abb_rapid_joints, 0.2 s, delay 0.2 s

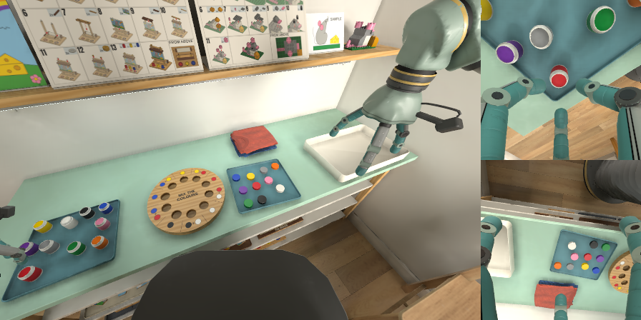R joints 111 57 -82 109 -125 142 91, 424 -307 1114, 0 0 -100, 0 100 0, 142, tips 0 -82 147, 71 41 147, -71 41 147. L joints 112 109 -112 107 -133 110 -114, 244 605 884, 0 0 -100, 21 -98 0, 42, tips 0 29 147, 25 -15 147, -25 -14 147. Torso joints 342. Base. Camera 112 -2 1380, 72 -1 -70, -1 -100 0
T_ROB_R: MoveAbsJ [110.5,56.7,-81.6,108.8,-125.4,141.7,91.2], vmax, fine, tool0;
T_ROB_R: g_MoveTo 142.1;
T_ROB_R: Set_thumb [0.0,-81.8,146.7];
T_ROB_R: Set_index [70.7,40.8,146.7];
T_ROB_R: Set_middle [-70.7,40.8,146.7];
T_ROB_L: MoveAbsJ [111.8,108.9,-111.9,106.8,-132.8,110.2,-114.4], vmax, fine, tool0;
T_ROB_L: g_MoveTo 41.8;
T_ROB_L: Set_thumb [0.0,29.1,146.5];
T_ROB_L: Set_index [24.9,-14.6,146.7];
T_ROB_L: Set_middle [-25.1,-14.1,146.9];
Set_torso [341.7];
Set_base [0.0,0.0,0.0];

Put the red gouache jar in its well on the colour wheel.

T_ROB_R: MoveAbsJ [110.3,56.3,-82.0,107.9,-125.7,141.5,90.8], vmax, fine, tool0;
T_ROB_L: MoveAbsJ [112.0,108.3,-112.5,106.4,-132.5,109.9,-114.0], vmax, fine, tool0;
T_ROB_L: g_MoveTo 42.1;
T_ROB_L: Set_thumb [0.0,29.3,147.0];
T_ROB_L: Set_index [25.2,-14.1,147.0];
T_ROB_L: Set_middle [-25.4,-14.1,147.0];
Set_base [-1.2,0.4,0.1];
